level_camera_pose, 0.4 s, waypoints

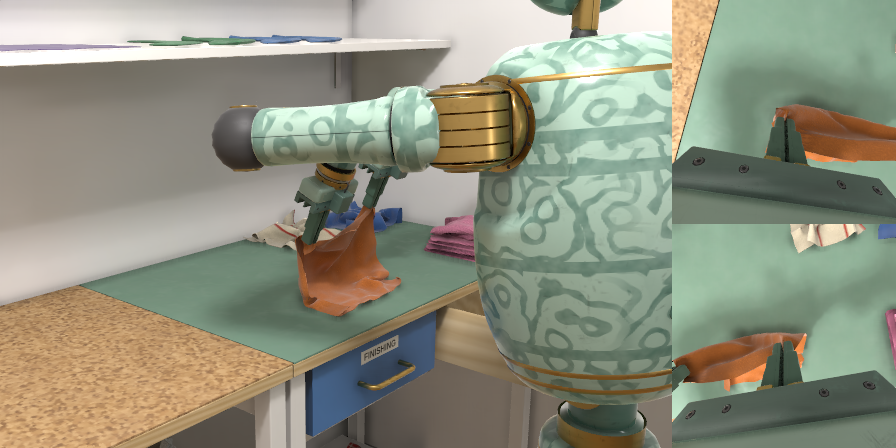R 69 344 1572, -32 91 26, 62 0 79, 2. L -46 377 1420, -32 91 24, 62 1 79, 2. Base. Camera 1312, 0 24 97, 100 0 0
R517586643468591526562500579002 L489594605468591524562501579002 B500500500

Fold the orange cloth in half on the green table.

R512594648466590529565500576004 L482599609467590529565500576000
